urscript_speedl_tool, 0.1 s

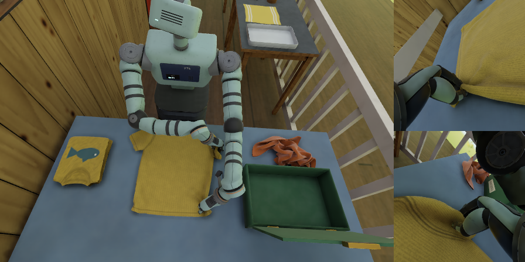R 139 883 450, -1 100 0, 99 1 -13, 1, tips 13 35 102, 17 48 104, 3 49 104. L 81 884 169, 0 100 0, 84 0 54, 0, tips 14 -35 103, 17 -48 105, 4 -48 104. Base. Camera 1697, 4 85 53, 100 -5 0

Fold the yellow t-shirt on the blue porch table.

speedl(in_tool([-0.007, -0.008, -0.043, 0.00, 0.00, 0.00]), a=5) # right
rq_move(255) # right
set_thumb([0.000, 0.000, 0.000]) # right
set_index([0.000, 0.000, 0.000]) # right
set_middle([0.000, 0.000, 0.000]) # right
speedl(in_tool([0.005, -0.013, -0.020, 0.00, 0.00, 0.00]), a=5) # left
rq_move(255) # left
set_thumb([0.000, 0.000, 0.000]) # left
set_index([0.000, 0.000, 0.000]) # left
set_middle([0.000, 0.000, 0.000]) # left
set_base([0.000, 0.000, 0.00])
